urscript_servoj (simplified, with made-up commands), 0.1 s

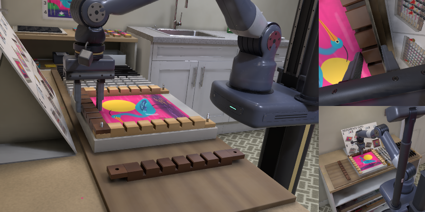R joints -14 59 53 0 68 -80, 637 146 62, -1 0 -100, 100 7 -1, 39. Torso joints 534. Base. Camera 740 858 329, -35 -87 -34, -94 34 9
servoj([-0.2480, 1.0297, 0.9329, -0.0015, 1.1846, -1.3899])
rq_move(164)
set_torso([0.534])
set_base([0.000, 0.000, 0.0000])

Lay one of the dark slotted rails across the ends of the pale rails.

servoj([-0.2486, 1.0309, 0.9288, -0.0022, 1.1880, -1.3892])
rq_move(156)
set_base([0.000, 0.000, 0.0001])
